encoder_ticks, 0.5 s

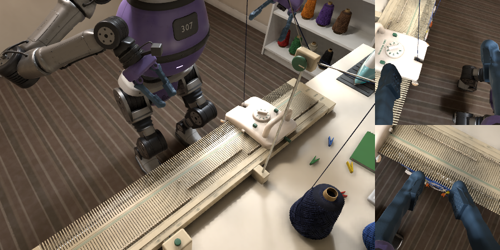R joints 10 64 -3 139 -120 75 34, 432 -292 971, 63 26 -73, 28 -95 -10, 32. L joints 49 45 -34 117 -80 74 0, 436 107 1038, 7 -82 -57, -87 -34 37, 100. Torso joints 198. Camera 902 -601 1495, -51 42 -75, 63 77 0
2160,2780,2018,3629,681,2901,2433,32,2605,2556,1664,3383,1134,2891,2044,100,198

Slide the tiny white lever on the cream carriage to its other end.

2431,2566,1697,3486,583,3043,2390,10,2604,2557,1665,3383,1135,2891,2043,100,198
